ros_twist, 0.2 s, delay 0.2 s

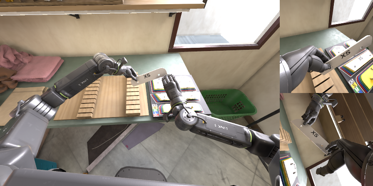R 517 -105 180, 88 -8 -47, 44 52 73, 63, tips 13 2 104, 18 77 105, 4 77 105, -10 78 102, -23 79 90. L 563 61 163, -18 -64 -75, -98 5 20, 0, tips 12 -35 105, 19 -46 106, 6 -46 105, -9 -35 47, -18 -35 43. Base. Head 4 51. Camera 130 6 582, 63 5 -78, 8 -100 0

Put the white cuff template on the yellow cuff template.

right_twist: {linear: {x: 0.042, y: 0.032, z: 0.024}, angular: {x: -0.10, y: -0.29, z: 0.08}}
right_gripper: {position: 0.063}
right_thumb: {thumb_x: 0.000, thumb_y: 0.000, thumb_z: 0.000}
right_index: {index_x: 0.000, index_y: 0.000, index_z: 0.000}
right_middle: {middle_x: 0.000, middle_y: 0.000, middle_z: 0.000}
right_ring: {ring_x: 0.000, ring_y: 0.000, ring_z: 0.000}
right_little: {little_x: 0.000, little_y: 0.000, little_z: 0.000}
left_twist: {linear: {x: 0.026, y: -0.106, z: 0.004}, angular: {x: -0.13, y: 0.03, z: -0.10}}
left_gripper: {position: 0.000}
left_thumb: {thumb_x: 0.000, thumb_y: 0.000, thumb_z: 0.000}
left_index: {index_x: 0.000, index_y: 0.000, index_z: 0.000}
left_middle: {middle_x: 0.000, middle_y: 0.000, middle_z: 0.000}
left_ring: {ring_x: 0.000, ring_y: 0.000, ring_z: 0.000}
left_little: {little_x: 0.000, little_y: 0.000, little_z: 0.000}
cmd_vel: {linear: {x: 0.000, y: 0.000}, angular: {z: 0.00}}
head: {pan: 0.00, tilt: 0.00}
